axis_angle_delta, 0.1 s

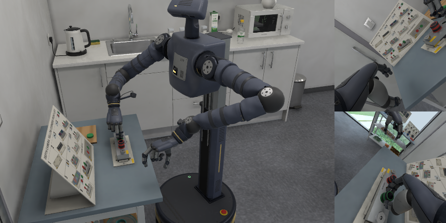R 458 -30 79, 1 0 -100, 35 94 0, 21, tips 14 28 124, 24 64 125, 6 64 125, -10 43 55, -22 42 51. L 440 328 122, 34 10 -94, -89 36 -29, 66, tips 15 -6 125, 24 -87 125, 7 -87 125, -10 -40 66, -21 -39 59. Base. Camera 873 1213 897, -43 -77 -48, -87 50 -2

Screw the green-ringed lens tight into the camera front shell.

right position: 0.1 0.1 0.0; rotation: 0.00 0.00 -1.00 5.5; gripper: 0.7; thumb: 0.4 2.1 -0.7; index: -0.1 -0.9 -0.2; middle: -0.1 -0.7 -0.3; ring: 0.0 0.0 0.0; little: 0.0 0.0 0.0
left position: 0.0 0.1 -0.1; rotation: -0.94 -0.32 0.09 0.1; gripper: 6.6; thumb: 0.0 0.0 0.0; index: 0.0 0.1 0.0; middle: 0.0 0.0 0.0; ring: 0.0 0.0 0.0; little: 0.0 0.0 0.0
base: 0.0 0.0 0.0
